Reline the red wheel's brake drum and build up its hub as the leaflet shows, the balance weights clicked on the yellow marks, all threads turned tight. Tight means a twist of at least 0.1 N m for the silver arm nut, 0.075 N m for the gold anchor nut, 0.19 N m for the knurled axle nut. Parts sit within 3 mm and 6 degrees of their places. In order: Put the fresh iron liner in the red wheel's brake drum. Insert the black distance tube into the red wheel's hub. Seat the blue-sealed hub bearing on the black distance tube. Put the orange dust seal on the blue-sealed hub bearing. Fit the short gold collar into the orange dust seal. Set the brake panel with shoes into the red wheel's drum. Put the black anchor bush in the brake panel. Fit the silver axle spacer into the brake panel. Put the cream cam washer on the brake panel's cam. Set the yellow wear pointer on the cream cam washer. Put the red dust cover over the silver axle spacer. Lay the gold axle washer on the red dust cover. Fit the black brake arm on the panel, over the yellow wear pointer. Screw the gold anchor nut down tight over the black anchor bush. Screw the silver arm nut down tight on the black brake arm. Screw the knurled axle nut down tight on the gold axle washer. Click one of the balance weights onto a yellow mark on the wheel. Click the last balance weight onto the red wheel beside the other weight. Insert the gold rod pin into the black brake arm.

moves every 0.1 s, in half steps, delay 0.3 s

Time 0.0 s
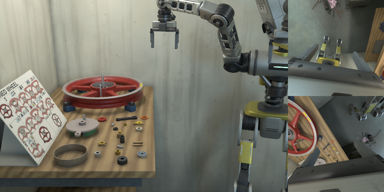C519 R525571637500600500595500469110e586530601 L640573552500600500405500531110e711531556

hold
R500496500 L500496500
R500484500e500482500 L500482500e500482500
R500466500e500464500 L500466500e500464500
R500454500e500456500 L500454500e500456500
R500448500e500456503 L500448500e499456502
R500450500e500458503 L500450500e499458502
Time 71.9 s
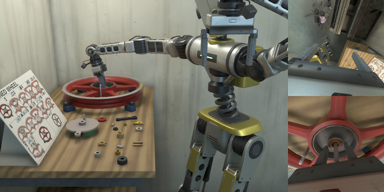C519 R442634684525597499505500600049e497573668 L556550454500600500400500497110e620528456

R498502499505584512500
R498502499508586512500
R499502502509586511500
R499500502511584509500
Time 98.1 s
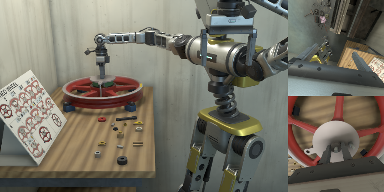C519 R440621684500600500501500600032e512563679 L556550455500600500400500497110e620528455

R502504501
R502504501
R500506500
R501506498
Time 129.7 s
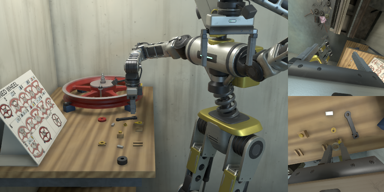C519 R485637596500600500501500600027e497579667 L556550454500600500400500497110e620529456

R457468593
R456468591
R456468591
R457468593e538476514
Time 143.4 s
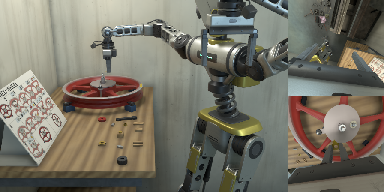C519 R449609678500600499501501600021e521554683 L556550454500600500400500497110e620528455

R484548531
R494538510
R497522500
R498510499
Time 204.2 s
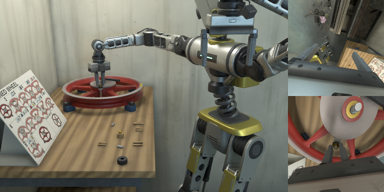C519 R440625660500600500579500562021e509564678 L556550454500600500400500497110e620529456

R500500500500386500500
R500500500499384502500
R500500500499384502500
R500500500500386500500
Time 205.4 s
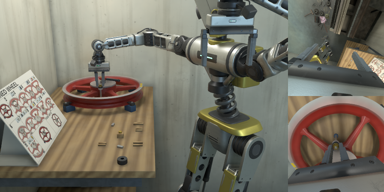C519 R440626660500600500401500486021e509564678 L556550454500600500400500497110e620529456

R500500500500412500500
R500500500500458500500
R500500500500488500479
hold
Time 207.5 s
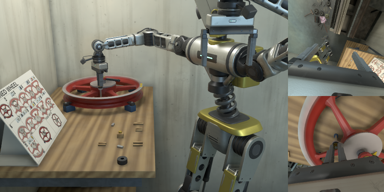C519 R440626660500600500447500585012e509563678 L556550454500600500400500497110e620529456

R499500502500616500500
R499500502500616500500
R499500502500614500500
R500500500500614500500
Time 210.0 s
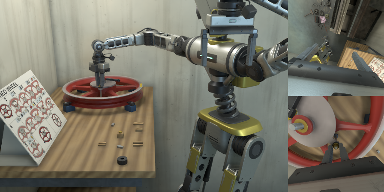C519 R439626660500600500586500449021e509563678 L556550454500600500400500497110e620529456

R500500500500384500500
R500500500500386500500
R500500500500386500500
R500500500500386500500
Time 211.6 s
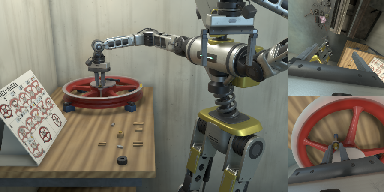C519 R439626660500600500405500530021e509564678 L556550454500600500400500497110e620529456

R500500500500386500500
R500500500500410500500
R500500500500458500500
R500500500500490500479
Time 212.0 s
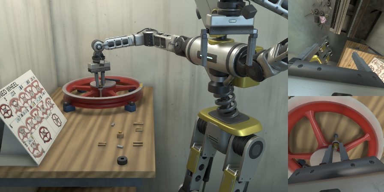C519 R439626660500600500422500437021e509564678 L556550454500600500400500497110e620529456

hold
hold
R500500500
R500500500500526500500
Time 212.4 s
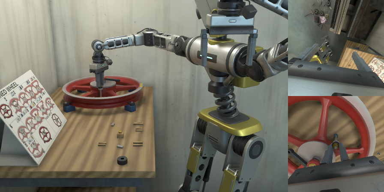C519 R439626660500600500454500411021e509564678 L556550454500600500400500497110e620529456

R500500500500572500500
R500500500500604500500
R500500500500612500500
R500500500500612500500
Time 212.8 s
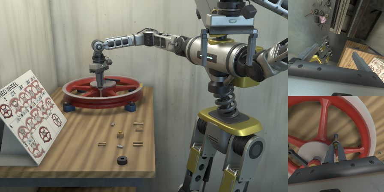C519 R439626660500600500447500415012e509564678 L556550454500600500400500497110e620529456

R500500500500614500500
R498500499500614500500
R498500499500614500500
R498500499500614500500
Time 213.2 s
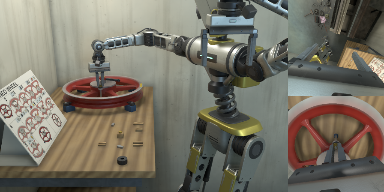C519 R440626660500600500402500481012e509564678 L556550454500600500400500497110e620529456

R498500499500614500500
R498500499500614500500
R498500499502612501500
R497500500502612501500
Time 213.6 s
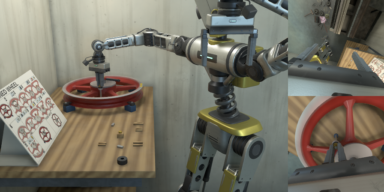C519 R440626660501600500422501562012e509564678 L556550455500600500400500497110e620529456

R497500500500614500500
R497500500500614500500
R497500500500614500500
R497500500502614501500
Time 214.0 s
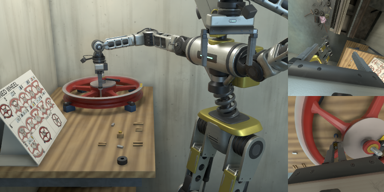C519 R440626660500600500496500600012e509564678 L556550454500600500400500497110e620529456

R499500502502614501500
R499500502502606501500
R499500502500594500500
R499500502500578500500
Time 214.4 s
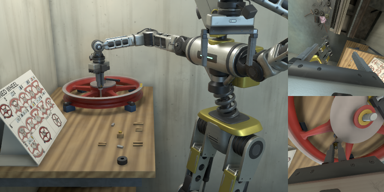C519 R440626660501600500574500568012e509564678 L556550454500600500400500497110e620529456

R499500502500560500500
R500500500500540500500
R498500499500520500500
hold
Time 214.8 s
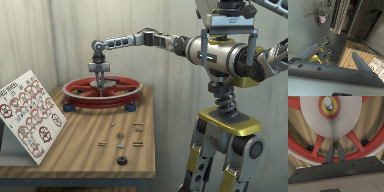C519 R440626660500600500600500503013e509564678 L556550454500600500400500497110e620529456

hold
R498500499500500500510
R498500499500500500508
hold
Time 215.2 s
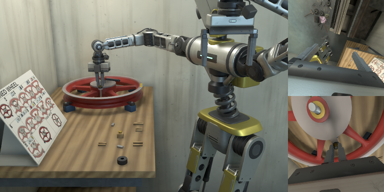C519 R440626660501600500599499486013e509564678 L556550454500600500400500497110e620529456

hold
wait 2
R500486500
R500470500500498500500
R497462497499480502500
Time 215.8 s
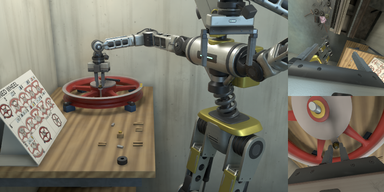C519 R439626660501600500599499485021e509564677 L556550454500600500400500497110e620529456

R493464496500464500512
R491476495500464500500
R492490493500474500500
R495498496502486501500
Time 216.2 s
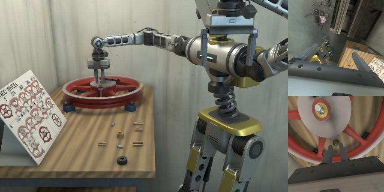C519 R439622660500600500599500488021e509563678 L556550454500600500400500497110e620529456

R498500499
hold
hold
B501500501
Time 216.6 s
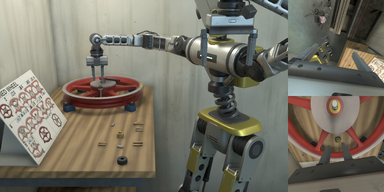C519 R437617658500600500599500512033e507568677 L556550454500600500400500497110e620529456

B507500510
B518500527
R495502496 L498502496 B529501544
R495502493 B537502555
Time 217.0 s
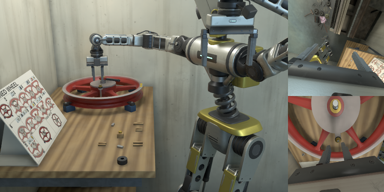C519 R437617658500600500599500512033e507568676 L556550454500600500400500496110e620529456

L500502497 B540502559
B538502555
B530502545
B519501529
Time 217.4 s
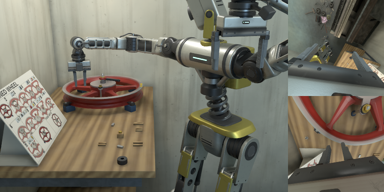C519 R415618628500600500597500526033e486569660 L562550444500600500402500482110e624529454

R502498504 B507500512
R502498507 L500496506
L499498504
hold
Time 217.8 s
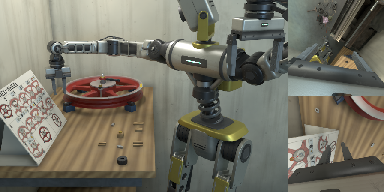C519 R400617601500600500593500537033e463569637 L568551435500600501404500471110e629529453

hold
hold
hold
R498482506502492501500
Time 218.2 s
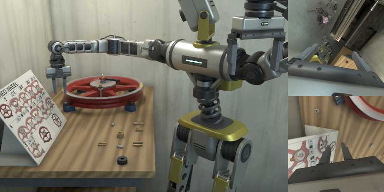C519 R400617602500600500593500537033e463568638 L568550436500600500404500471110e629529453

R493468515504482501500
R478482544509464505500
R463510574512446508500
R456530589512438510500
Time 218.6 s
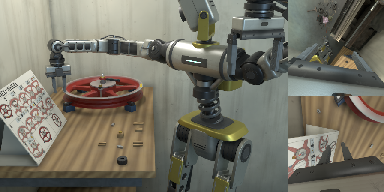C519 R400616602499600500592500540033e463568637 L568550436500600500404500471110e629529453

R454542587511436512500
R452548583511436515500
R449554578510434516500
R444562560507434516500
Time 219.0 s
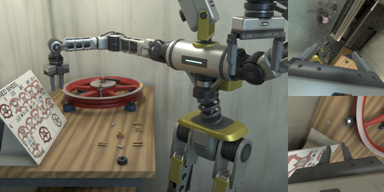C519 R392618619491599507567501574033e464563639 L568550436500600500404500471110e629529453

R441568531504436517500
R447568489504438517500
R458562454501442517500
R475548455500458513500
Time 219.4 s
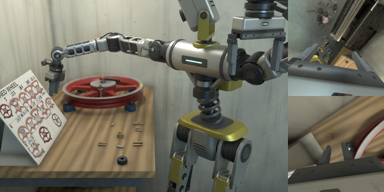C519 R381630634477597505524501597033e465563639 L568550436500600500404500471110e629529453

R488534477501474508500
R497520492
R500506497499496502500
hold
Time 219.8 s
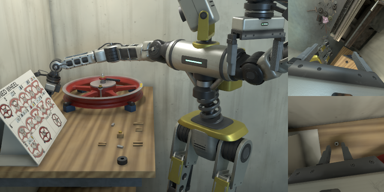C519 R374641627468595496489500599033e462576635 L568550435500600500404500471110e629529453

hold
hold
hold
R500504503
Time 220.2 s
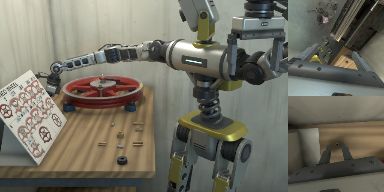C519 R373644626466594494484500599033e462577635 L568550436500600500404500471110e629529453

R502508504
hold
hold
hold
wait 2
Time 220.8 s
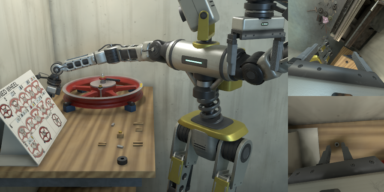C519 R373645627466594494484500599033e462577635 L568550436500600500404500471110e629529453

R494510500500494500500
R493520499500490500500
R493532496500486500500
R493536499502486501500
R496530499500492500500
R500518500
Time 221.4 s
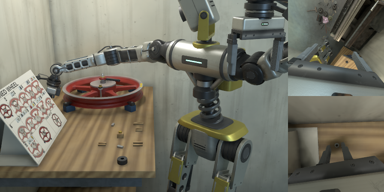C519 R373647627467594493480500598033e462580633 L568550436500600500404500471110e629529453

R500508500
hold
R500500500
hold
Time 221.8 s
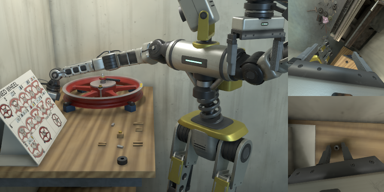C519 R372653627467594490473501596033e460585629 L568550436500600500404500471110e629529453

R500500500500500500467
R500500500
hold
hold
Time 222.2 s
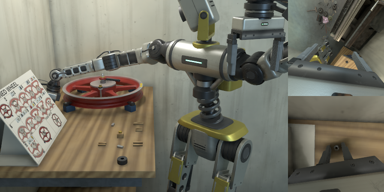C519 R372654627467594491473500596033e460585629 L568550435500600500404500471110e629529453

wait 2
R500480500
R503456503
R510430513500504500500
R522416524500506500500
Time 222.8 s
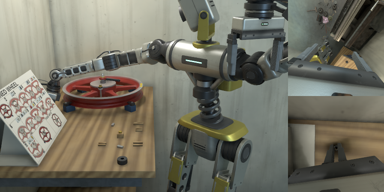C519 R372653627467594491473500596012e460585629 L568550436500600500404500471110e629529453

R535420533500506500500
R544432541498506499500e521362521
R554442551498506499500e531382513
R562446566500508500500
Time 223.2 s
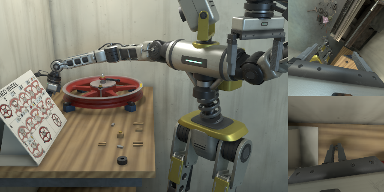C519 R374640630466594492476500597012e463573637 L568550436500600500404500471110e629529453

R568454574500508500500
R571462574500508497500
R571468574500508497500
R571468574500508500500
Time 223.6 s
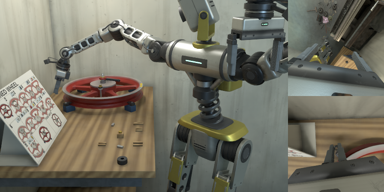C519 R385626641466594494481500598012e470546641 L568550435500600500404500471110e629529453

R571468574500508500500
R571468574501506498500
R571468574500506497500
R571468574498508499500
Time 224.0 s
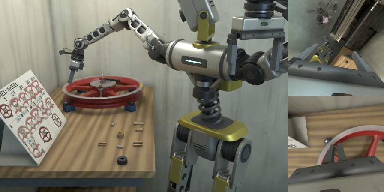C519 R399619655466594495486500599012e483535646 L568550435500600500404500471110e629529453

R571470574500508500500
R571472574501508498500
R571476574501508498500
R571482577500508500500
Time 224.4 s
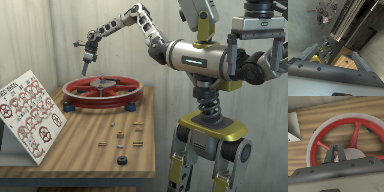C519 R417611673465594497493500600012e497530650 L568550436500600500404500471110e629529453

R559510564500506500500
R542542544500504500500
R520554523
R506544508501502498500
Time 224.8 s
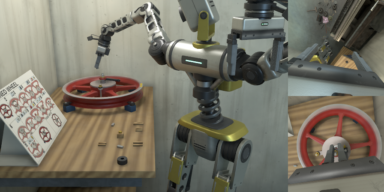C519 R431606688466594499498500600012e508530653 L568550435500600500404500471110e629529453

R502526501
R501514498
R500508500
hold
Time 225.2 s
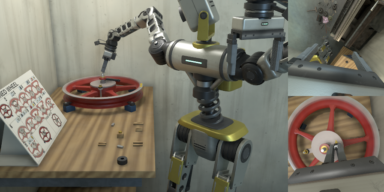C519 R439615696466594500501500600012e510535656 L568550436500600500404500471110e629529453

hold
R500500500
hold
hold
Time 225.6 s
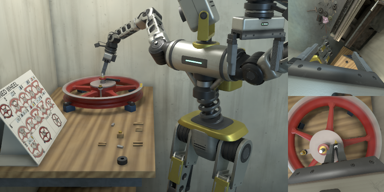C519 R439618696466594500501500600012e510536656 L568550436500600500404500471110e629529453

hold
R498502499
R498504499
R500506497
hold
R500504500
R499506502
R499508502
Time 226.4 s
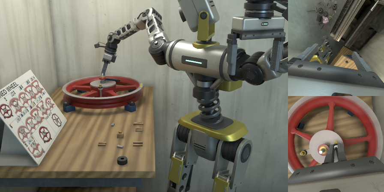C519 R439618696466594500501500600012e510536656 L568550436500600500404500471110e629529453

R500510500
R500510500
R500510500
R500508500
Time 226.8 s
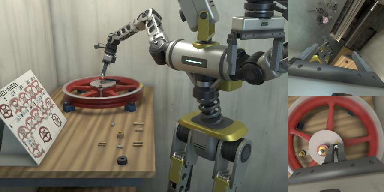C519 R439620696466594500501500600012e509537656 L568550436500600500404500471110e629529453

hold
R500504500
hold
hold
R500500500
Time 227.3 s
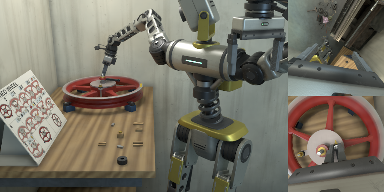C519 R439621696466594500501500600012e509538657 L568550436500600500404500471110e629529453

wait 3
R500500500500500500510
R500500500500500500509
hold
hold
R500502500500500497500
R503504500500500482500
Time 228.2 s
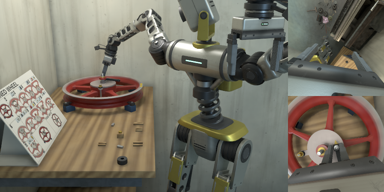C519 R439621696466594500501500600021e509538657 L568550436500600500404500471110e629529453

R506504500500500463500
R507504501499500455500
R506502500501492456500
R504500501504454474500
R502500501502412491500
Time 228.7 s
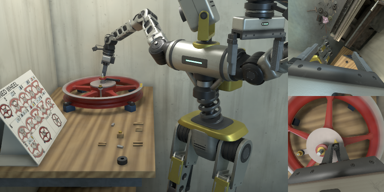C519 R439622696479598500501500600021e502537655 L568550436500600500404500471110e629529453

R502500501500394500500
R500500500500390500500
R500500500500390500500
R500500500500390500500
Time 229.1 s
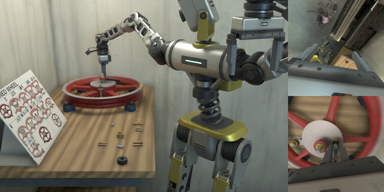C519 R440622696500600500467500594021e493541653 L568550435500600500404500471110e629529453

R500500500500390500500
R500500500500390500500
R500500500500390500500
R500500500500398500500
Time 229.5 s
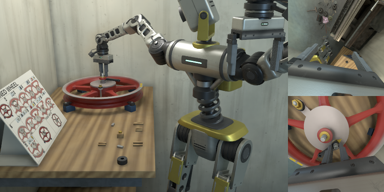C519 R440622696500600500412500548021e496544656 L568550435500600500404500471110e629529453

R498500499500438500500
R500500500500478500479
hold
hold
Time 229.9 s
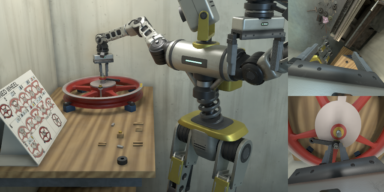C519 R440622696500600500409500459021e498547657 L568550436500600500404500471110e629529453

hold
hold
hold
R500502500501548498500
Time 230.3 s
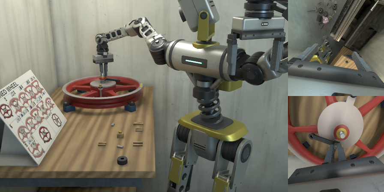C519 R440622696500600500413499450012e498547658 L568550435500600500404500471110e629529453

R500502500501594498500
R500502500500610500500
R500502500500612500500
R500502500500612500500
R500502500500610500500
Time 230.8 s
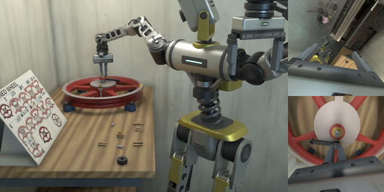C519 R440622696500600500404500474012e497546657 L568550435500600500404500471110e629529453

R500502500500610500500
R500502500502612501500
R500502500503612500500
R500502500500612500500e488492492
